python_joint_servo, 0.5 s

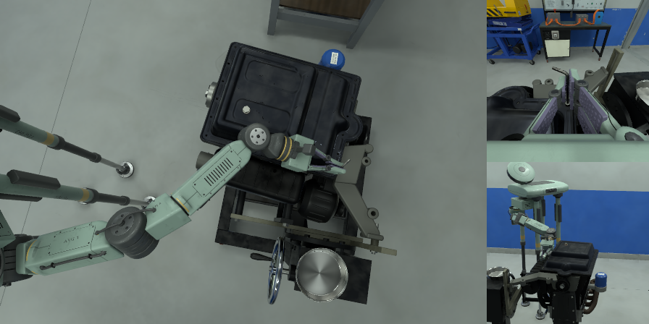R joints -62 107 -121 45 -130 59 89, 506 833 1019, 73 61 -31, 65 -76 0, 4. Torso joints 617. Camera 476 552 1885, -14 9 -99, 56 83 0
arm.servo_j([-1.086, 1.870, -2.108, 0.785, -2.267, 1.029, 1.545])
arm.gripper.move(0.004)
torso.move(0.617)

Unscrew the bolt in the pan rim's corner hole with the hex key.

arm.servo_j([-1.084, 1.867, -2.110, 0.794, -2.273, 1.031, 1.556])
arm.gripper.move(0.000)
